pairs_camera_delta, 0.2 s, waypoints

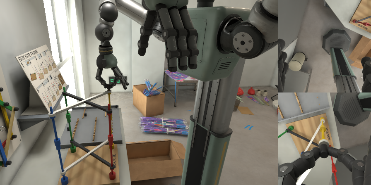R -141 -35 832, 2 92 38, 100 -1 -2, 8, tips 0 -15 144, 23 84 143, 0 11 145, -23 78 145. L 43 -80 374, -2 93 38, -47 -34 81, 126, tips 0 76 145, 23 -74 147, 0 -74 147, -23 -74 147. Base. Camera 670, 2 -93 -38

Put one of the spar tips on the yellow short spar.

R: position x=+0 y=-4 z=-2 rotation rx=+0.0 ry=+0.0 rz=+0.1 grip=-8 thumb thumb_x=+0 thumb_y=+13 thumb_z=-5 index index_x=+0 index_y=+3 index_z=-2 middle middle_x=+0 middle_y=-19 middle_z=-10 ring ring_x=+0 ring_y=+0 ring_z=+0 | L: position x=+0 y=+0 z=+0 rotation rx=+0.0 ry=+0.0 rz=+0.1 | base forward=+0 left=+0 turn_left=+0.0
